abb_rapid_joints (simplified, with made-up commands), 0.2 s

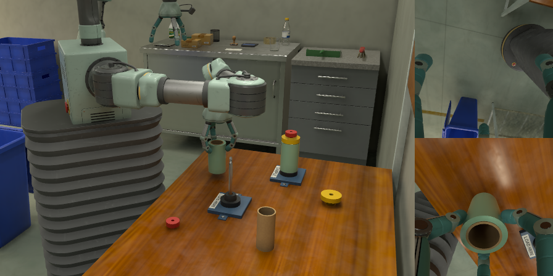R joints 90 45 -91 133 -125 108 -29, 364 -175 108, 0 0 -100, -12 -99 0, 52, tips 0 -34 146, 30 17 146, -30 17 146. L joints -12 135 25 104 -78 104 -96, 383 355 374, 0 0 -100, 0 -100 0, 142, tips 0 82 147, 71 -41 147, -71 -41 147. Torso joints 366. Base. Camera -135 -1364 635, 34 87 -36, 93 -37 -1
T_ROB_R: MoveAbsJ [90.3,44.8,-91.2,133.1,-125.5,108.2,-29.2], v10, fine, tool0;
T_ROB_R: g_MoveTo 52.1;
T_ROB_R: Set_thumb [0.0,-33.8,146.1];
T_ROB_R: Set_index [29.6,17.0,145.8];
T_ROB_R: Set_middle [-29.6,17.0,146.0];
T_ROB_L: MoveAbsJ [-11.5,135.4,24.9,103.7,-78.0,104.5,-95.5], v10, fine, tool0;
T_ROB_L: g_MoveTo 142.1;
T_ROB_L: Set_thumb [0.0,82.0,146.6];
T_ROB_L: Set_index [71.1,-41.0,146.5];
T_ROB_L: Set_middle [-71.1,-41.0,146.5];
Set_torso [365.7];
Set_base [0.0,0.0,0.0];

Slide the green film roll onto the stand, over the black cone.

T_ROB_R: MoveAbsJ [99.1,49.9,-87.7,133.6,-116.7,113.2,-37.5], v300, fine, tool0;
T_ROB_R: g_MoveTo 37.1;
T_ROB_R: Set_thumb [0.0,-22.1,142.6];
T_ROB_R: Set_index [15.6,8.3,140.8];
T_ROB_R: Set_middle [-15.5,8.1,141.0];
T_ROB_L: MoveAbsJ [-11.4,135.4,24.9,103.8,-78.0,104.5,-95.4], v10, fine, tool0;
